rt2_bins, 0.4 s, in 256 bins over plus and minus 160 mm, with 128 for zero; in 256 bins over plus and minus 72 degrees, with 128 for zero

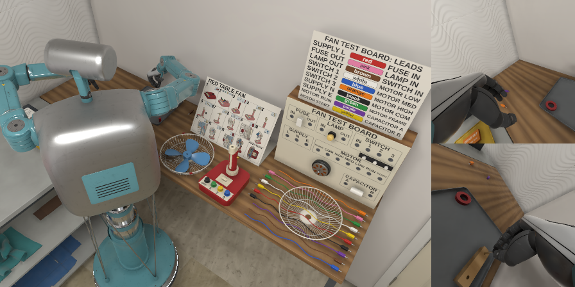R 623 -377 89, 11 -13 -99, 77 64 0, 7, tips 15 34 124, 21 56 125, 5 55 125. L 492 -44 271, 11 -32 -94, -95 -31 0, 42, tips 15 -18 124, 21 -76 125, 4 -76 125. Base. Camera -1003 -9 1281, 64 -29 -71, -40 -92 2

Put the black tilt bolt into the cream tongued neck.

0 117 145 174 128 128 128 255 128 128 128 128 128 128 128 128 128 128 128 128 128 128 128 142 128 128 128 128 128 128 128 128 128 128 128 128
